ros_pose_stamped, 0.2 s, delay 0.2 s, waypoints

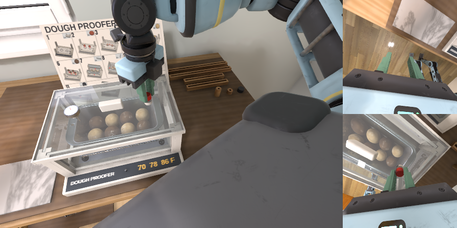R 451 -166 201, 1 1 -100, 39 -92 0, 21. L 432 409 213, 9 -2 -100, -17 -99 1, 45. Base. Head -36 52. Camera 165 -44 506, 50 -36 -79, -58 -81 0
right_pose: {position: {x: 0.4512, y: -0.1663, z: 0.2015}, orientation: {x: -0.980, y: -0.197, z: -0.005, w: 0.002}}
right_gripper: {position: 0.0207}
left_pose: {position: {x: 0.4317, y: 0.4093, z: 0.2129}, orientation: {x: 0.995, y: -0.086, z: 0.044, w: 0.006}}
left_gripper: {position: 0.0448}
base: {forward: 0.0000, left: 0.0000, turn_left: 0.000}
head: {pan: -0.622, tilt: 0.912}

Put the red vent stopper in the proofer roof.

right_pose: {position: {x: 0.4505, y: -0.1658, z: 0.1919}, orientation: {x: -0.979, y: -0.202, z: -0.007, w: 0.000}}
right_gripper: {position: 0.0168}
left_pose: {position: {x: 0.4314, y: 0.4086, z: 0.2126}, orientation: {x: 0.995, y: -0.086, z: 0.044, w: 0.006}}
base: {forward: 0.0004, left: 0.0000, turn_left: 0.000}
head: {pan: -0.620, tilt: 0.912}
